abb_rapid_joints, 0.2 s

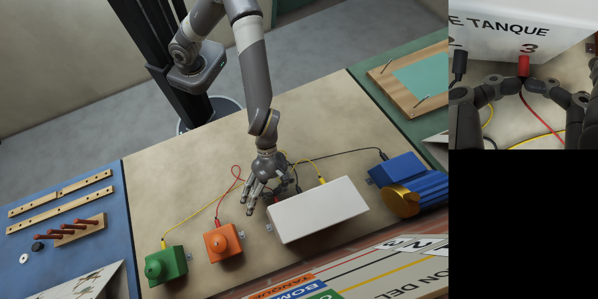R joints -9 40 -49 98 32 26 65, 667 -382 41, 38 -46 -80, -63 -76 14, 2, tips 0 -14 155, 30 102 173, 0 11 159, -30 102 173. Torso joints 614. Base. Camera 687 -518 761, -33 26 -91, 85 50 -16
MoveAbsJ [-8.8,40.1,-49.2,97.8,31.9,25.6,65.1], vmax, fine, tool0;
g_MoveTo 2.4;
Set_thumb [0.0,-14.3,155.0];
Set_index [30.3,102.0,173.1];
Set_middle [0.0,11.4,158.7];
Set_ring [-30.3,102.2,173.3];
Set_torso [614.1];
Set_base [0.0,0.0,0.0];

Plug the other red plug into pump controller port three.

MoveAbsJ [-9.3,39.7,-49.5,98.4,31.9,25.0,65.2], vmax, fine, tool0;
g_MoveTo 3.0;
Set_thumb [0.0,-17.3,157.0];
Set_index [30.3,116.9,163.1];
Set_middle [0.0,13.4,158.7];
Set_ring [-30.3,116.2,164.3];
Set_base [0.1,0.0,0.0];
